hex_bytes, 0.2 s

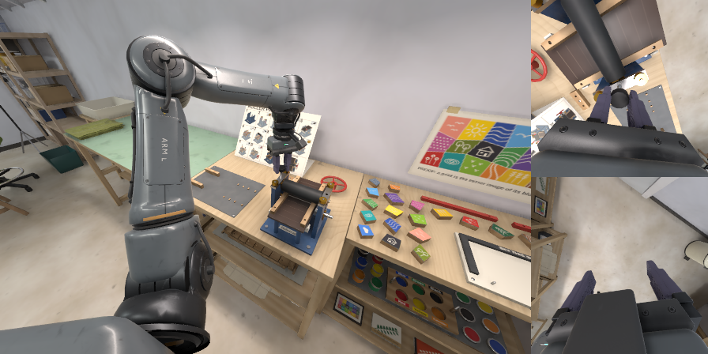R 299 342 -384, 0 100 0, 12 0 -99, 94. L 58 371 557, 0 100 0, -93 0 -37, 31. Base. Head 83 36. Camera 602, 0 59 80, 100 0 0

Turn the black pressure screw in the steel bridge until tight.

80080080080080080000080180180080C7EA889852800800800800800
